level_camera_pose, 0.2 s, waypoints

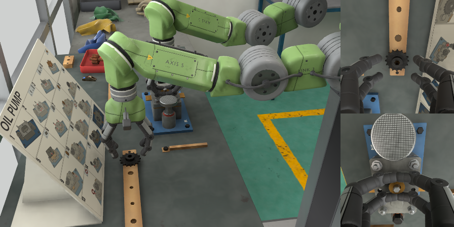R -24 532 933, 0 100 0, -99 0 -13, 0, tips 18 -5 130, 18 3 130, -18 4 131, -18 -4 131. L -112 554 706, 0 100 0, -99 0 -13, 53, tips 19 35 147, 18 -34 147, -18 -35 147, -18 35 147. Base. Camera 606, -1 54 84, 100 2 0
R494633483500600500401500487000t500500500i500500500m500500500r500500500 L472638427500600500401500487053t500500500i500500500m500500500r500500500 B500500500

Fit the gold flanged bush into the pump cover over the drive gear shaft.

Rt500507496i500491494m500490493r500510493 L472639427500600500401500487053
